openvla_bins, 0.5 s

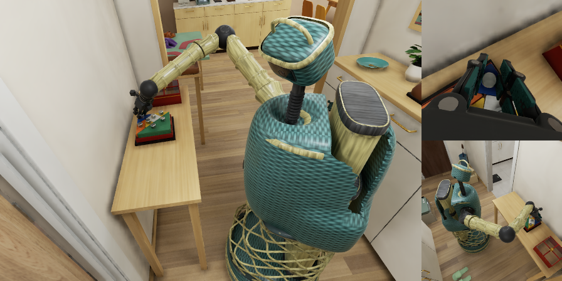R -401 -158 1263, -45 39 81, 60 -54 59, 26. Base. Camera 775, -5 -76 -65

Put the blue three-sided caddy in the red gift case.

128 127 127 128 128 127 85 128 128 128
